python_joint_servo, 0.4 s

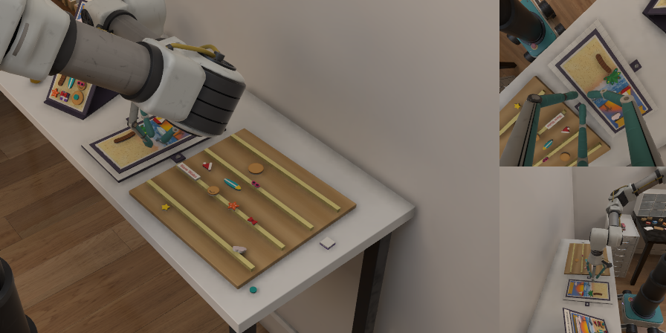R joints 54 11 -94 97 53 -85 65, 432 107 50, 0 0 -100, 91 41 0, 22, tips 0 -18 199, 15 9 200, -15 8 200. Torso joints 531. Base. Camera -70 -912 925, 45 62 -65, 81 -59 0
arm.servo_j([0.944, 0.188, -1.635, 1.691, 0.931, -1.482, 1.133])
arm.gripper.move(0.022)
arm.move_thumb(0.000, -0.018, 0.199)
arm.move_index(0.015, 0.009, 0.200)
arm.move_middle(-0.015, 0.008, 0.200)
torso.move(0.531)
base.move(0.000, 0.000, 0.000)

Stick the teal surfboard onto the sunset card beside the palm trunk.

arm.servo_j([0.951, 0.418, -1.574, 1.756, 0.956, -1.444, 1.091])
arm.gripper.move(0.023)
arm.move_index(0.016, 0.009, 0.200)
arm.move_middle(-0.016, 0.009, 0.200)
